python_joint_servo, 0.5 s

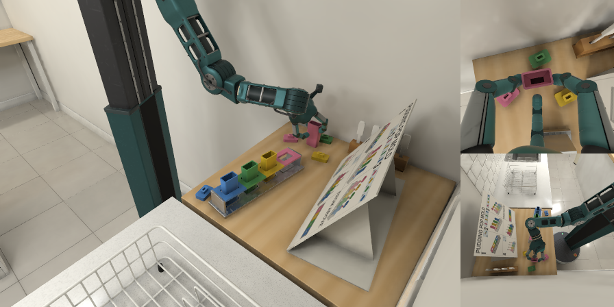R joints 16 26 67 60 -108 53, 549 35 982, 31 42 -85, 43 -86 -26, 42, tips 0 -33 152, 29 17 152, -19 11 149. Torso joints 838. Base. Camera 599 -906 1549, -28 76 -59, 95 32 -5
arm.servo_j([0.278, 0.456, 1.170, 1.055, -1.879, 0.923])
arm.gripper.move(0.042)
arm.move_thumb(0.000, -0.033, 0.152)
arm.move_index(0.029, 0.017, 0.152)
arm.move_middle(-0.019, 0.011, 0.149)
torso.move(0.838)
base.move(0.000, 0.000, 0.000)

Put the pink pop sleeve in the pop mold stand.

arm.servo_j([0.304, 0.300, 1.574, 1.087, -1.762, 1.279])
arm.gripper.move(0.027)
arm.move_thumb(0.000, -0.024, 0.150)
arm.move_index(0.018, 0.010, 0.149)
arm.move_middle(-0.018, 0.011, 0.149)
